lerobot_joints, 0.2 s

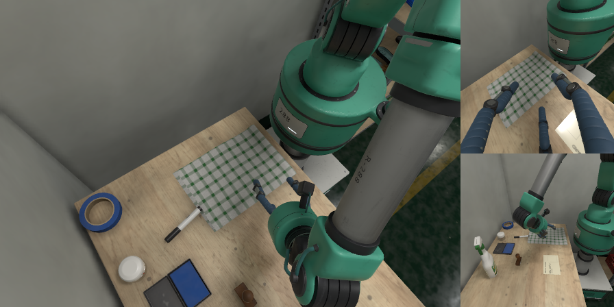R joints -37 16 32 97 -17 80 -43, 432 195 166, -37 -63 -68, -92 14 36, 84. Torso joints 154. Camera 690 305 822, -31 -35 -88, -81 59 5
{"j1.pos": -36.9, "j2.pos": 15.8, "j3.pos": 32.1, "j4.pos": 97.2, "j5.pos": -17.0, "j6.pos": 80.1, "j7.pos": -43.0, "grip.pos": 66, "t1.pos": 154.3}

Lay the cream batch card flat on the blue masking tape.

{"j1.pos": -46.3, "j2.pos": 19.1, "j3.pos": 32.2, "j4.pos": 95.0, "j5.pos": -24.0, "j6.pos": 80.6, "j7.pos": -46.6, "grip.pos": 66, "t1.pos": 154.2}
